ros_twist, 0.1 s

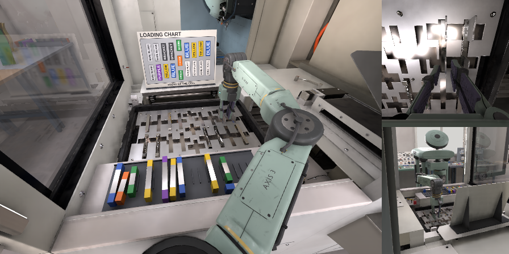R 813 -259 99, 0 0 -100, 0 -100 0, 24. Base. Head -8 41. Camera 239 -11 542, 75 -10 -66, -14 -99 0

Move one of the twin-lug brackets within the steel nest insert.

twist: {linear: {x: -0.002, y: 0.000, z: -0.035}, angular: {x: 0.00, y: 0.00, z: 0.00}}
gripper: {position: 0.024}
cmd_vel: {linear: {x: 0.000, y: 0.000}, angular: {z: 0.00}}
head: {pan: 0.00, tilt: 0.00}
